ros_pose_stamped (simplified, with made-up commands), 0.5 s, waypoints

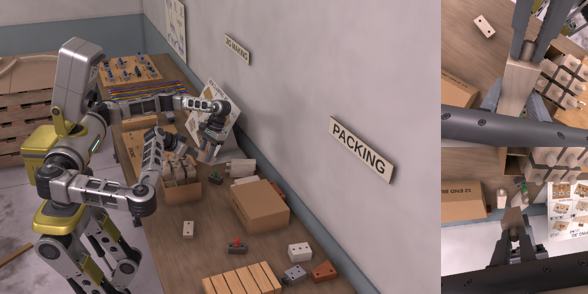R 441 136 246, 55 55 -63, -69 72 2, 15. L 480 174 204, -30 -27 -92, -69 72 1, 40. Base. Camera 670 -1253 1136, -7 85 -53, 100 9 0
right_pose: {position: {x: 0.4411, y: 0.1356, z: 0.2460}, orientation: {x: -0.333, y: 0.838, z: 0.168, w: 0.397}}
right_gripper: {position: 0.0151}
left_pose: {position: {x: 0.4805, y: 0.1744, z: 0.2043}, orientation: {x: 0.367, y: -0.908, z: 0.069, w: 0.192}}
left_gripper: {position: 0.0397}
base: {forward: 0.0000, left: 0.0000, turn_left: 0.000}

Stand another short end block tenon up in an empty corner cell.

right_pose: {position: {x: 0.4407, y: 0.1355, z: 0.2456}, orientation: {x: -0.333, y: 0.839, z: 0.167, w: 0.396}}
right_gripper: {position: 0.0000}
left_pose: {position: {x: 0.4808, y: 0.1746, z: 0.2051}, orientation: {x: 0.367, y: -0.907, z: 0.070, w: 0.193}}
left_gripper: {position: 0.0576}
